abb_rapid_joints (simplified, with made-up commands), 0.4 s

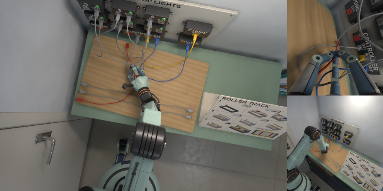R joints 3 37 122 -40 -58 68, 574 98 927, 78 49 -38, 62 -63 47, 0, tips 0 -7 148, 6 4 149, -5 4 147. Torso joints 270. Base. Camera 347 27 2015, 8 -1 -100, 17 -98 2
MoveAbsJ [3.5,37.0,122.1,-39.6,-58.0,68.5], v10, fine, tool0;
g_MoveTo 0.0;
Set_thumb [0.0,-7.1,148.3];
Set_index [6.0,3.5,149.0];
Set_middle [-4.7,3.6,146.7];
Set_torso [269.7];
Set_base [0.0,0.0,0.0];

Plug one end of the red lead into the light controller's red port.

g_MoveTo 23.2;
Set_thumb [0.0,15.4,134.7];
Set_index [-20.9,-12.3,128.1];
Set_middle [18.0,-10.7,129.4];
Set_base [0.1,0.0,0.0];
